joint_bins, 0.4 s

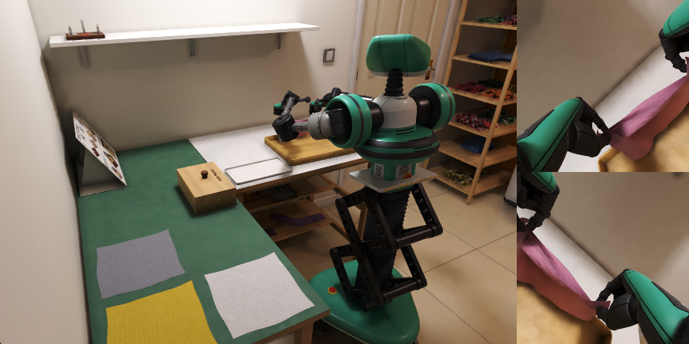R joints 77 24 -71 67 38 -51 40, 725 -97 118, 23 0 -97, 96 16 23, 0, tips 12 39 123, 20 52 124, 6 45 63, -10 43 56, -22 42 51. L joints 73 22 -61 67 33 -58 36, 725 104 133, 22 1 -98, -97 12 -21, 0, tips 15 -40 123, 16 -54 125, 7 -45 63, -10 -42 56, -22 -42 51. Torso joints 246. Base. Camera -956 1000 815, 81 -36 -47, -41 -91 0

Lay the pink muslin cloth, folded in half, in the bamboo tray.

117 136 127 144 108 135 146 0 128 128 128 128 128 128 128 128 128 128 128 128 128 128 128 115 137 126 146 109 135 144 0 128 128 128 128 128 128 128 128 128 128 128 128 128 128 128 128 128 128 128
